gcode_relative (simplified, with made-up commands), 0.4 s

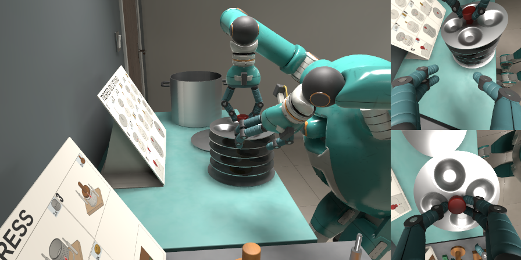R 395 69 1051, -1 0 -100, -98 18 1, 23, tips 0 -20 145, 12 21 146, -12 20 146. L 403 239 1045, 30 -64 -71, -95 -10 -30, 64, tips 0 41 145, 12 -40 147, -12 -40 147. Base. Camera 618 931 1356, -10 -93 -36, -99 11 -2

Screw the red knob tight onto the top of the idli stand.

T1 G91 G1 X-0.2 Y-0.3 Z-3.6 A-0.2 B0.0 C-7.8 S8.2
T1 M100 (thumb) 0.0 7.4 -5.0
T1 M100 (index) 0.0 -5.8 -3.2
T1 M100 (middle) 0.0 -6.4 -3.0
T2 G91 G1 X0.0 Y0.0 Z0.0 A0.0 B0.0 C0.0 S64.6
